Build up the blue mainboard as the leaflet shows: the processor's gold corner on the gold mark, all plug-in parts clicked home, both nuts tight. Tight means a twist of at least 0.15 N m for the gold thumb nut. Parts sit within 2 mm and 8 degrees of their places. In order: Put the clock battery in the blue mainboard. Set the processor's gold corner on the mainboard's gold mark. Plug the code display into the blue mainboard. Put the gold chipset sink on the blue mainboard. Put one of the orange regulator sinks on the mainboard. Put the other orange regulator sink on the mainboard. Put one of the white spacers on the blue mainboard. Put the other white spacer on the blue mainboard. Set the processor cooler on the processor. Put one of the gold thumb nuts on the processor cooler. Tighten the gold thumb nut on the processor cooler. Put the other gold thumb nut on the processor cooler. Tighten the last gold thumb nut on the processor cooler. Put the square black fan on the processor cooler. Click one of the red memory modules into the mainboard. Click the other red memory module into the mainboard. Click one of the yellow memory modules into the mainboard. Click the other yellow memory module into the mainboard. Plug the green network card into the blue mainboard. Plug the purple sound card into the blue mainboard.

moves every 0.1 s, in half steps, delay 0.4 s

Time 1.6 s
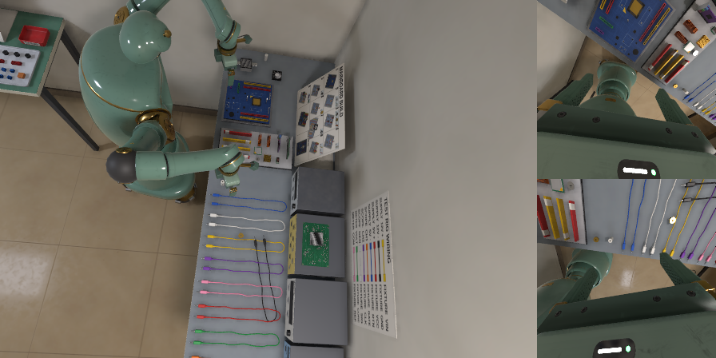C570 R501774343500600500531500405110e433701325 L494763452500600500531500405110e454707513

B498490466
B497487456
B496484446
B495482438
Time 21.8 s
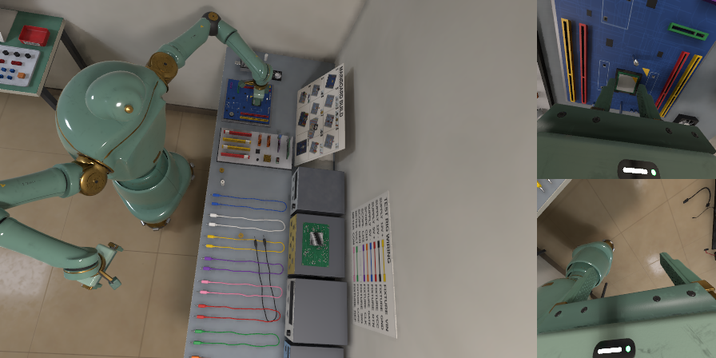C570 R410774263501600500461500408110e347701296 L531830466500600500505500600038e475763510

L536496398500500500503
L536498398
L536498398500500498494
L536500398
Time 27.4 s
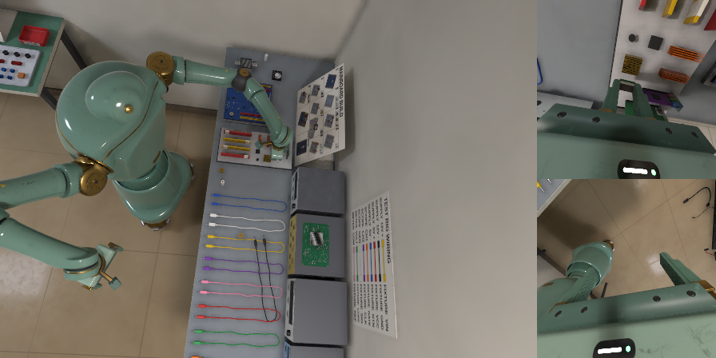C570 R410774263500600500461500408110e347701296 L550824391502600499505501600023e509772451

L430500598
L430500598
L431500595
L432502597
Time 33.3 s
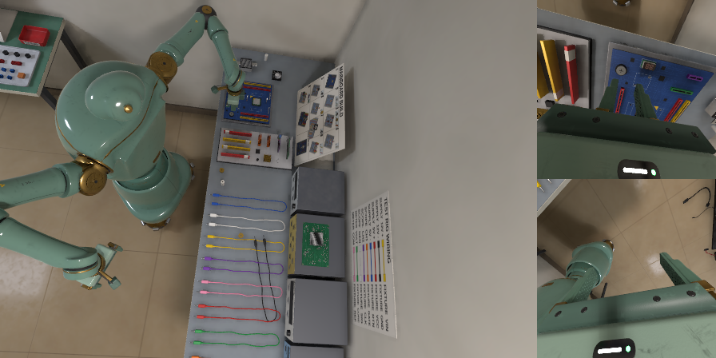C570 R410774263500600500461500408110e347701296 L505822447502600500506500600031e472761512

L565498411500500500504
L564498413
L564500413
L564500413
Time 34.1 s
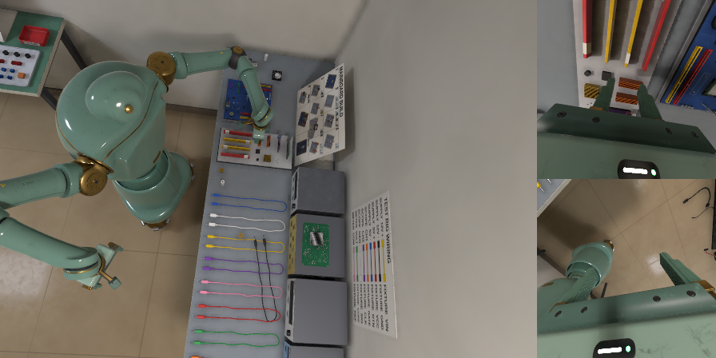C570 R410774263500600499461500408110e347701296 L533822409500600501506499600040e503772474

L509526489498500496497
L502522500
L500514502500500498500
hold
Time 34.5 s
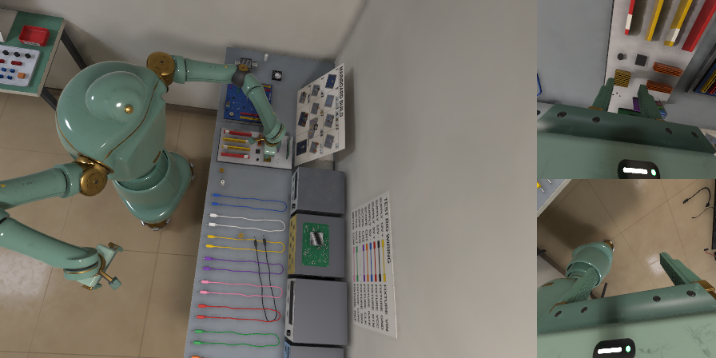C570 R410774263500600500461500408110e347701296 L544824393499600501506499600045e508773455

hold
hold
hold
hold
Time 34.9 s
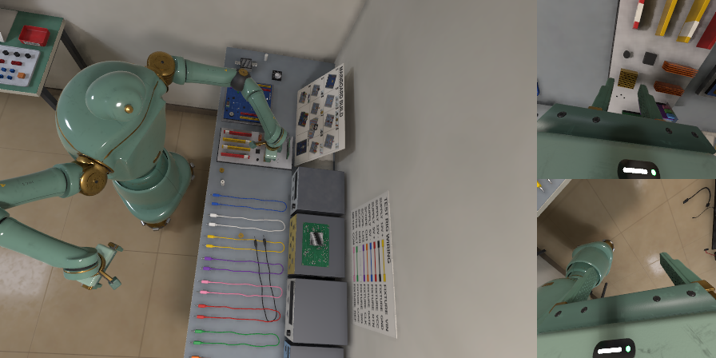C570 R410774263500600500461500408110e347701296 L545828392501600500506500600042e508776454

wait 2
L500504502
L500510502
L500518502
L500526502
L500528500
L500524500
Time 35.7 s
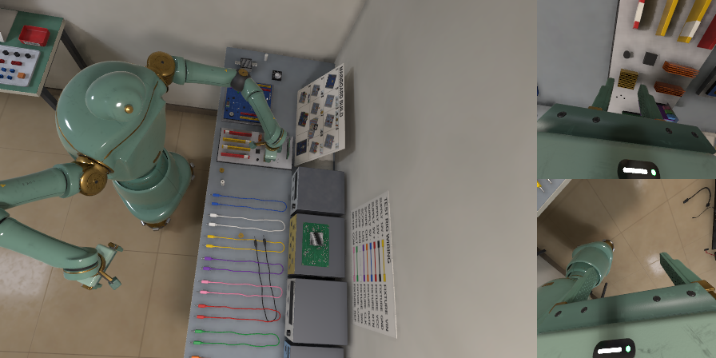C570 R410774263500600500461500408110e347701296 L546829392501600501506499600042e508776454

L500516500
L500510502
hold
hold
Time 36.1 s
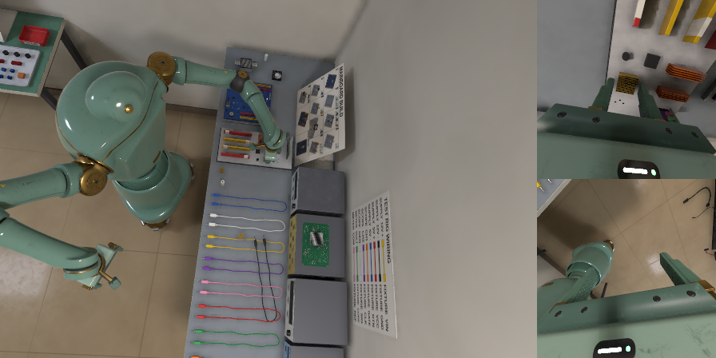C570 R410774263500600500461500408110e347701296 L546834392501600501505499600042e507779453

L498500500500500500487
hold
hold
L500498500
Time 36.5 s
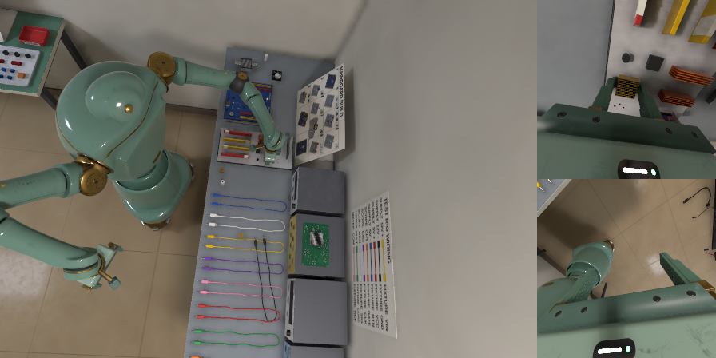C570 R410774263500600500461500408110e347701296 L546837392501600501506499600042e507781453

hold
L500498500498500500495
hold
L500498500500500500500
hold
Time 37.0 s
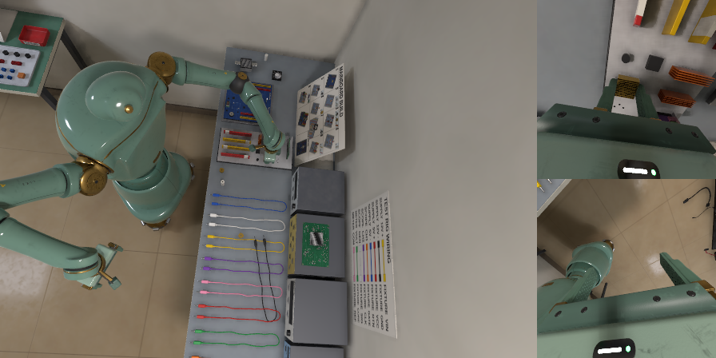C570 R410774263500600500461500408110e347701296 L546837392501600501506499600033e507781453

hold
L498494500
L498488500
L498476500500498500500
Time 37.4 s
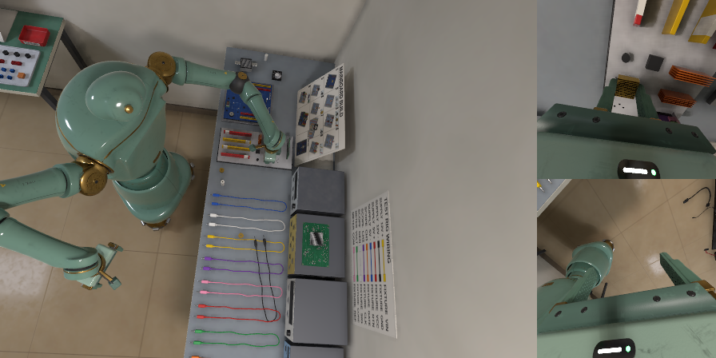C570 R410774263500600500461500408110e347701296 L546837392500600500505500600033e507781453

L496468504500494500500
L485458526500482500500
L471452549500468500500
L457466573500454502500
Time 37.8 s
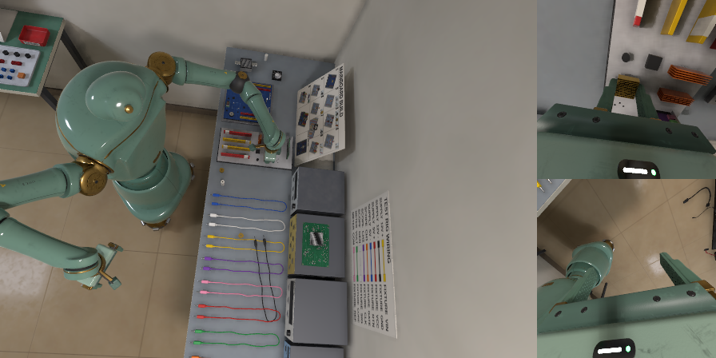C570 R410774263500600500461500408110e347701296 L546835392500600500505500600033e507780453

L449488588500446502500
L443500594500438502500
L441502596500434504500
L443500594500432504500
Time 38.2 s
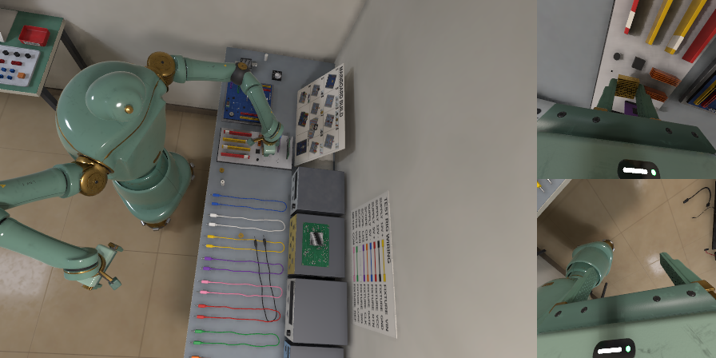C570 R410774263500600500461500408110e347701296 L542826399502600500488500599033e507775461

L443500596500430502500
L441500596500430502500
L441500594500432502500
L443500594500434502500
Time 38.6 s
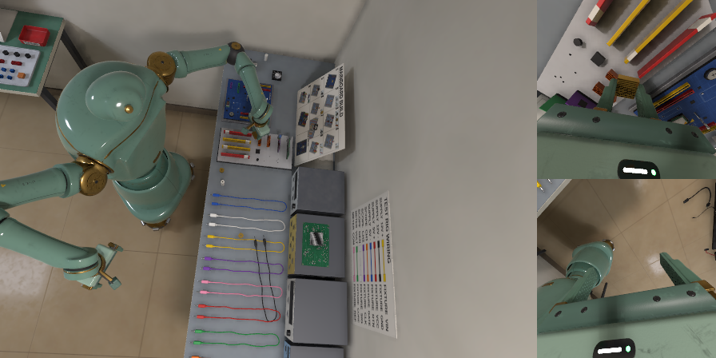C570 R410774263501600500461500408110e347701296 L530825419501600500445501583033e500771482

L445502594500438502500
L447502590500446502500
L452506579500456502500
L465518556500470502500
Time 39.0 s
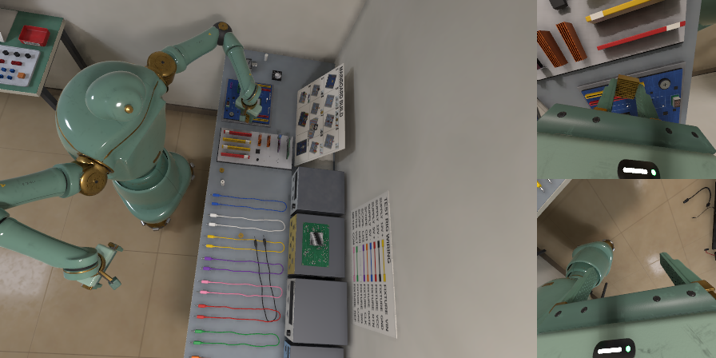C570 R410774263501600500461500408110e347701296 L518825439501600500411501546033e486766501

L483528528500484500500
L495524511
L498516502500498500500
hold
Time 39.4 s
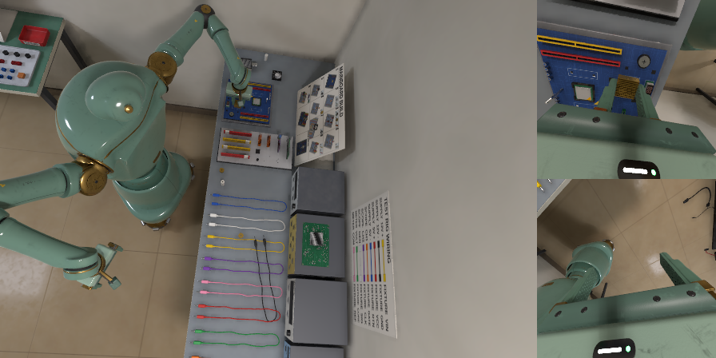C570 R410774263501600500461500408110e347701296 L508826457501600500401501510033e468759514

hold
hold
hold
hold
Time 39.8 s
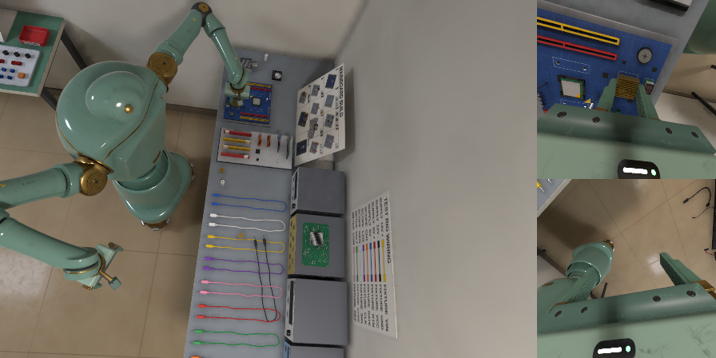C570 R410774263500600500461500408110e347701296 L506831459500600500400500506033e465758516

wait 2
L500502500
L502506500
L502506500
L500506500
L498506500
L498506500
L500508500
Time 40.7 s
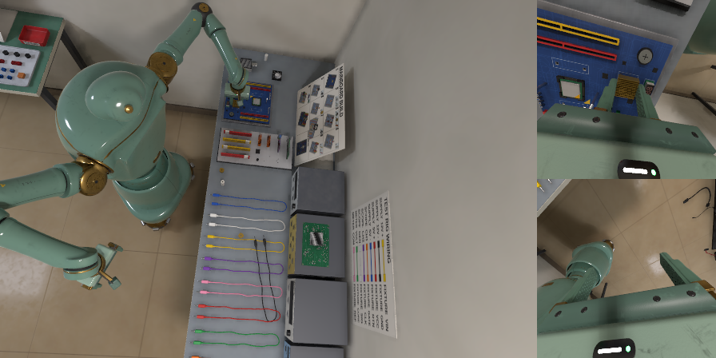C570 R410774263501600500461500408110e347701296 L507832459501600500400501506033e465759516

L500508500
L500510500
L500512500
L500512502
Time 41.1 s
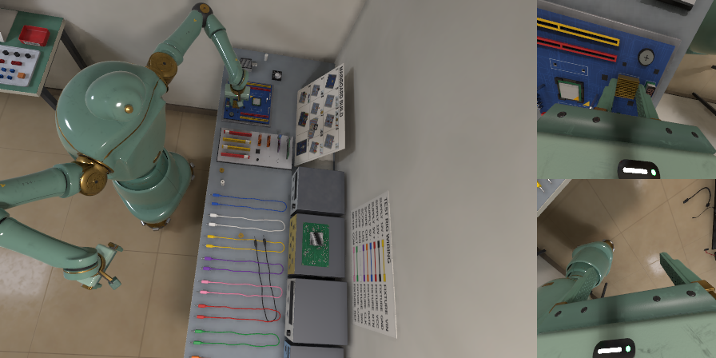C570 R410774263501600500461500408110e347701296 L507833459501600500400501506033e465759516

hold
hold
hold
L500500500500500500500
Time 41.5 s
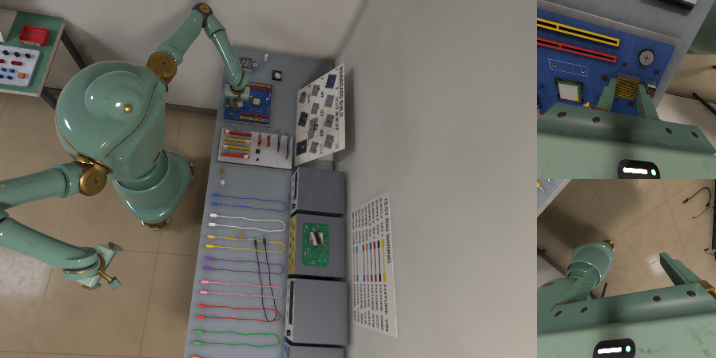C570 R410774263501600500461500408110e347701296 L507834459501600500400501506034e466759515

hold
hold
hold
hold
hold
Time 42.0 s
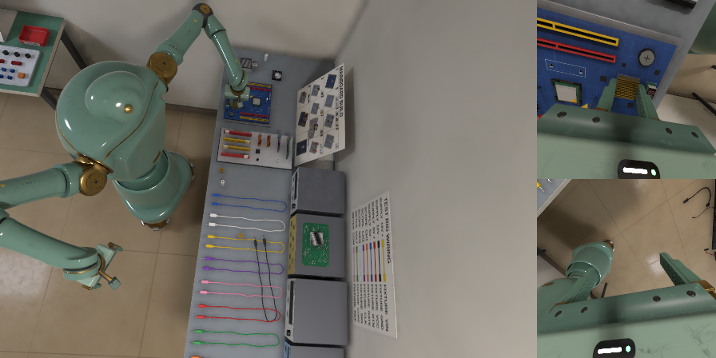C570 R410774263501600500461500408110e347701296 L507835459500600500400500506033e466759515

hold
hold
L500500500500500500515
L500500500500500500506
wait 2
L498496500
L500484500
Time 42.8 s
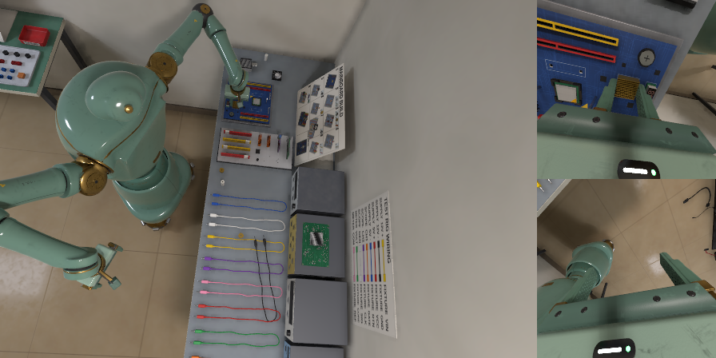C570 R410774263501600500461500408110e347701296 L507835459500600500400500506046e466759515

L504468496
L514448480
L528440459
L545458433
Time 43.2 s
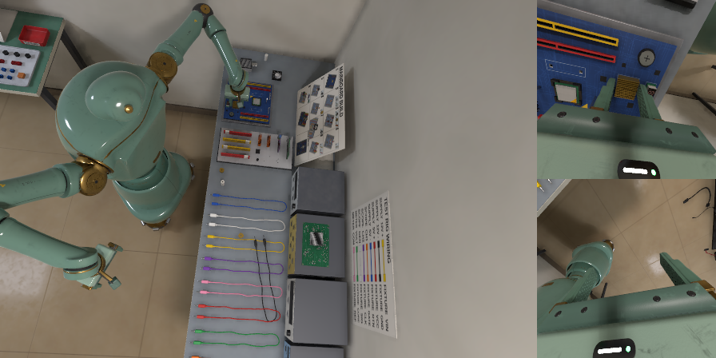C570 R410774263501600500461500408110e347701296 L507835459500600500400500506039e466759515

L558482414502498500497
L565494405
L565494403500500498493
L563492405
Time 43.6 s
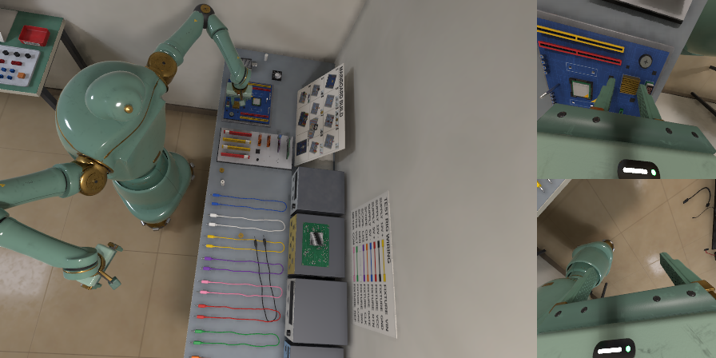C570 R410774263501600500461500408110e347701296 L510825455501600500400501506039e469760514

L561494407500500498494e569510413
L558498414
L547504427
L528518455
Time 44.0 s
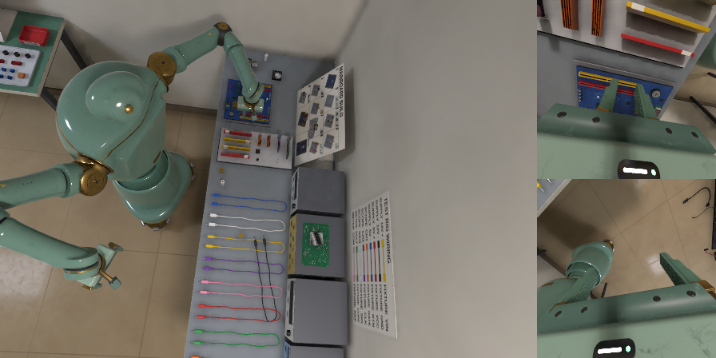C570 R410774263500600500461500408110e347701296 L523822435500600500400500505030e488767499

L512526483
L504524498
L500516500
hold
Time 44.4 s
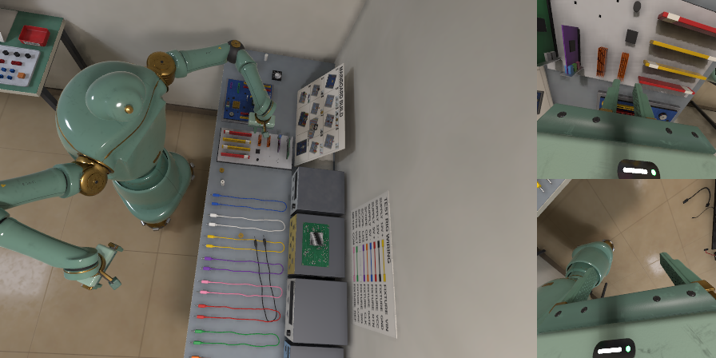C570 R410774263500600500461500408110e347701296 L535822417500600501400500505024e501769481

hold
L500500502
hold
hold
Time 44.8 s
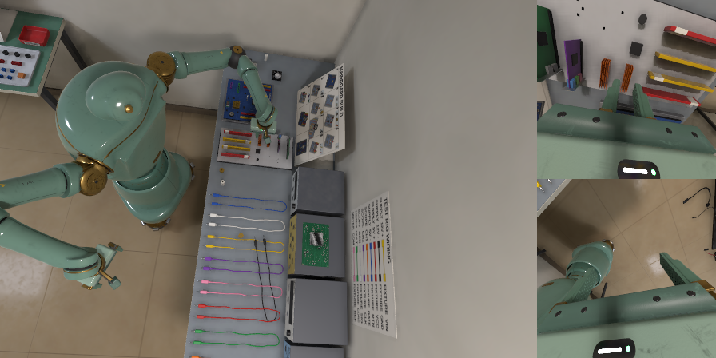C570 R410774263500600500461500408110e347701296 L536827414501600500400501505024e502772478

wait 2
L500502502
L500508502
L500518502498500502500
L500526502
L500528502498500500500
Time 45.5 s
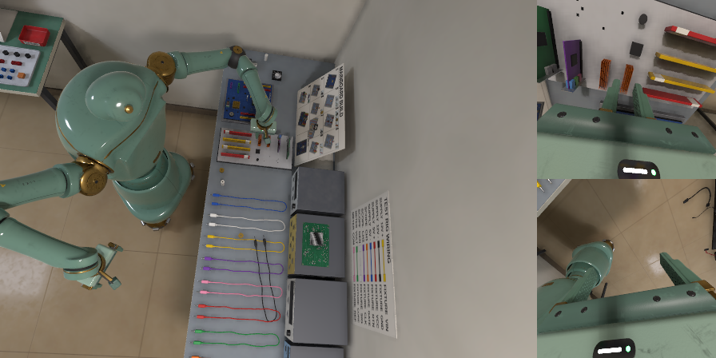C570 R410774263500600500461500408110e347701296 L536827414501600500400501505024e502772478

L500526500
L500518500
L500510500
L500504500
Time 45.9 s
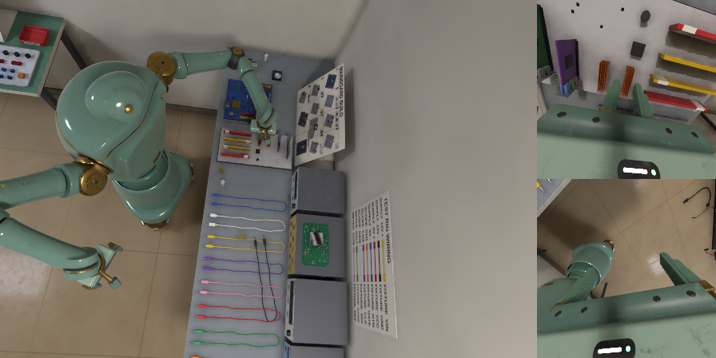C570 R410774263500600500461500408110e347701296 L537832415500600500400500505024e501774478

hold
hold
L498498500500500500486
hold
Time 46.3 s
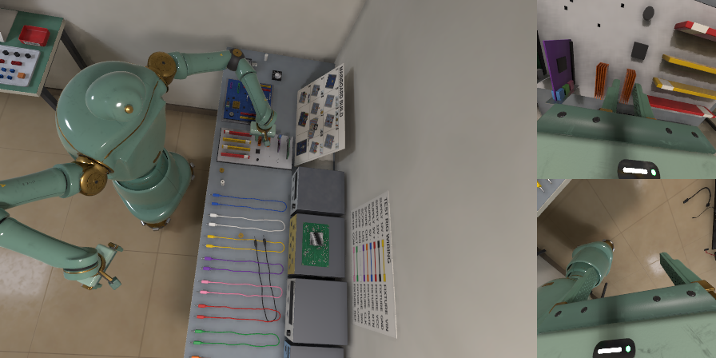C570 R410774263500600500461500408110e347701296 L537835415500600499400500505024e501776478

hold
L500500500
L500500500500500500496
L500500500500500500504
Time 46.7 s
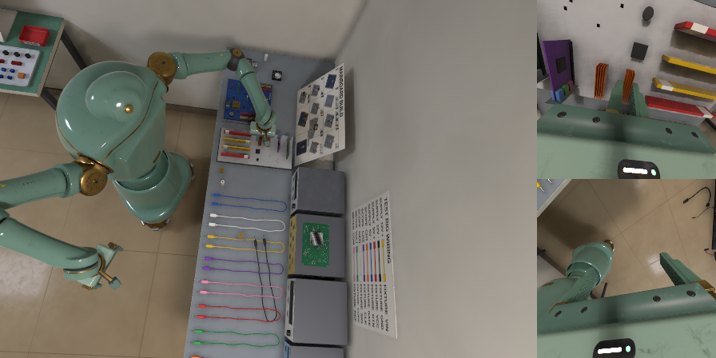C570 R410774263500600500461500408110e347701296 L536835415500600499400500505013e501776478

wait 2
L500494500
L500488500
L500478500
L499468506500494500500
L497460528500478500500
L495454553500460500500
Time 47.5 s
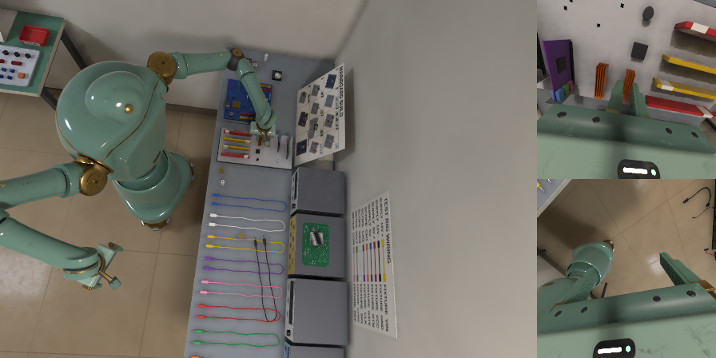C570 R410774263500600500461500408110e347701296 L537835415500600499400500505013e501776478

L494468579500446500500
L494488597500432502500
L491498605500424502500
L490498604500422502500
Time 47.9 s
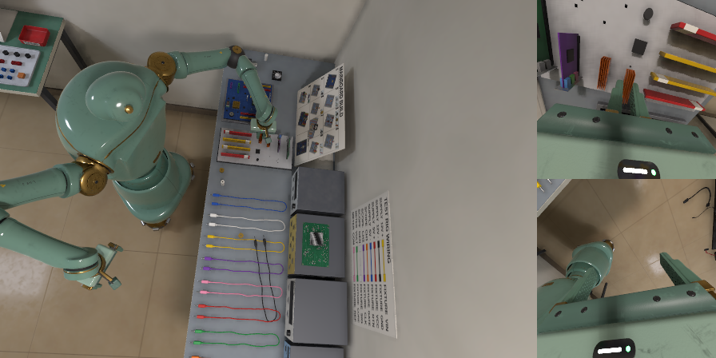C570 R410774263500600500461500408110e347701296 L537829417500600499400500498013e500772481

L492498603500422500500
L492498603500420500500
L492498603500422502500
L492498603502428502500
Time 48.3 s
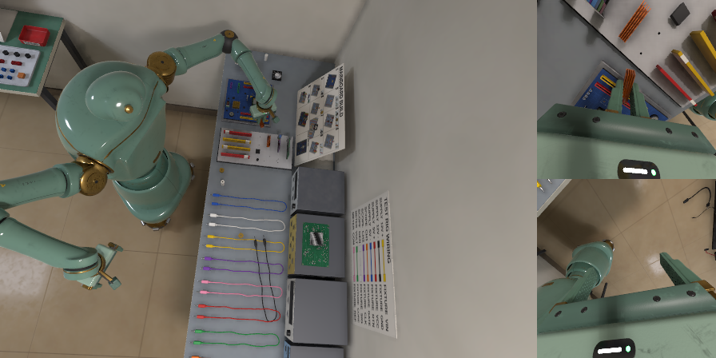C570 R410774263500600500461500408110e347701296 L535825437501600499413500451013e491767495

L494500597502438500500
L494504583500450500500
L496516555500468500500
L499524526502484500500
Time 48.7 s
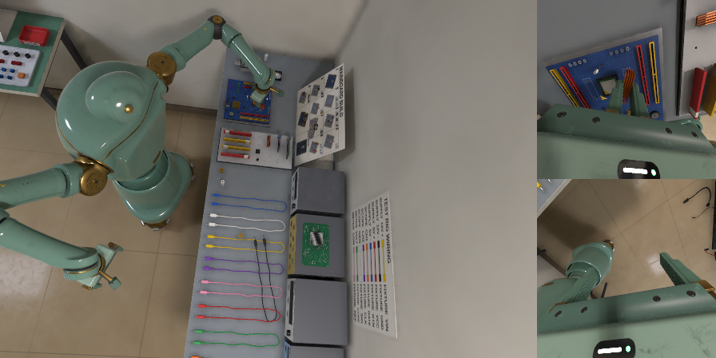C570 R410774263501600500461500408110e347701296 L534824459501600499455499411013e479763507

L499522508502494500500
L500514502500498500500
hold
L498502500
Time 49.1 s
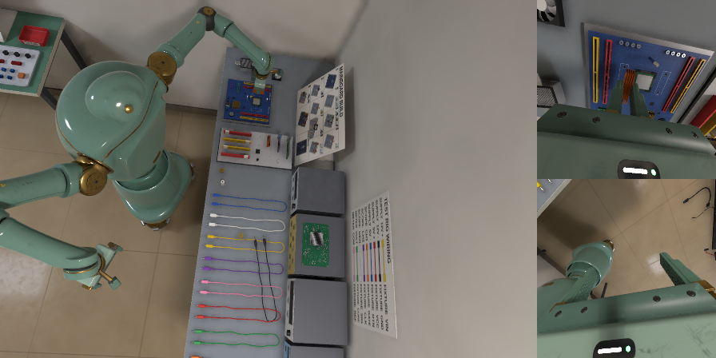C570 R410774263501600500461500408110e347701296 L532826477501600500491500400013e470760513

hold
hold
hold
hold
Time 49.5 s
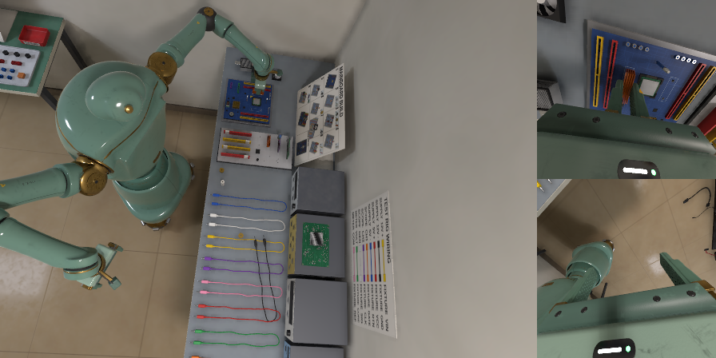C570 R410774263501600500461500408110e347701296 L533829478500600500495500400013e470761513

hold
L498502500
L498504500
L498506500
L498506500
L498506500
L500506502
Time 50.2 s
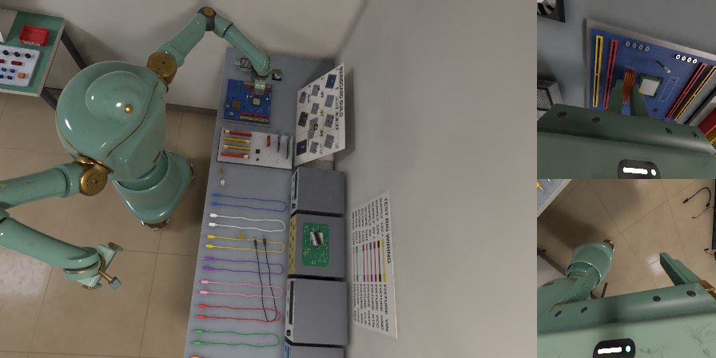C570 R410774263500600500461500408110e347701296 L532830478500600500494500400013e470761513

L500506502
L500506500
L500508498
L500508500
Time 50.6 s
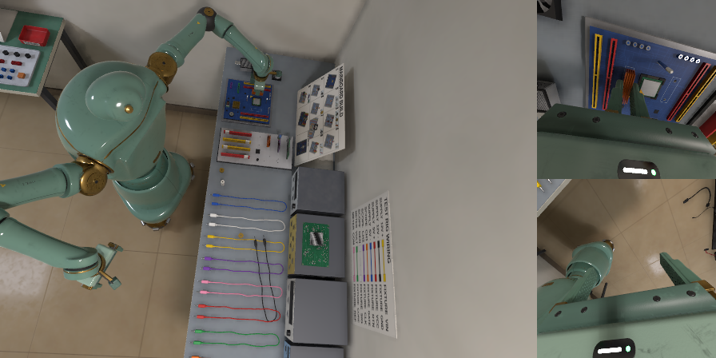C570 R410774263500600500461500408110e347701296 L532831478500600500494500400013e470761513

L498504500500500502500
hold
hold
hold
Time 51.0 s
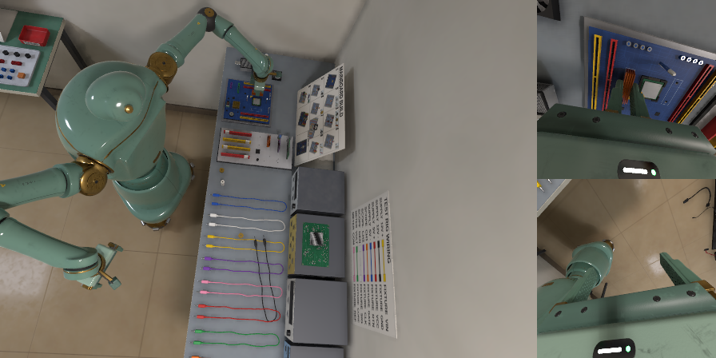C570 R410774263501600500461500408110e347701296 L532833478501600500494500400013e471761513

L500500500500500500500
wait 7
L500500500500500500514
L500500500500500500507
hold
hold
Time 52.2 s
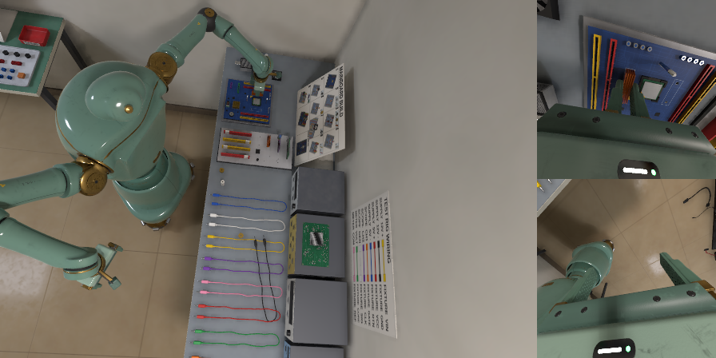C570 R410774263501600500461500408110e347701296 L532833478500600500494500400013e471761513

L498496500
L498484500
L502468496500504500500
L506446479500518500500
L510434457500534500500
